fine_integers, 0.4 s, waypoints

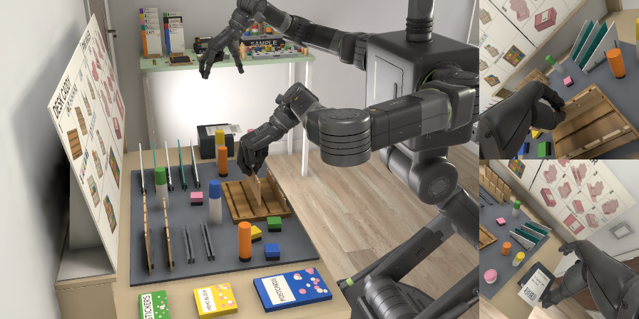R 474 -312 279, 0 0 -100, 98 18 0, 96, tips 15 -12 123, 24 105 124, 6 106 125, -10 40 66, -21 39 60. L 459 19 105, 11 5 -99, -99 0 -11, 0, tips 15 -39 124, 24 -53 125, 7 -53 125, -10 -43 56, -22 -42 51. Base. Camera 693 1106 676, -17 -88 -44, -98 19 -2
47392,-31219,27949,-20121,-24085,35,9600,1511,-1230,12299,2405,10537,12435,589,10634,12532,-1002,3978,6626,-2105,3883,5993,45895,1862,10451,-21492,21420,-647,0,1479,-3920,12363,2370,-5287,12517,730,-5304,12488,-1015,-4271,5595,-2189,-4156,5063,0,0,0

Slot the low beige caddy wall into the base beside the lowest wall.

47404,-31160,27943,-20149,-24158,13,9600,1492,-1200,12307,2412,10543,12433,596,10634,12532,-1009,3983,6652,-2054,3841,6029,43228,1774,9651,-21483,21421,-647,0,1659,-5484,11748,2174,-4587,12198,549,-4612,12116,-1026,-4292,5568,-2151,-4157,5061,3,-47,0
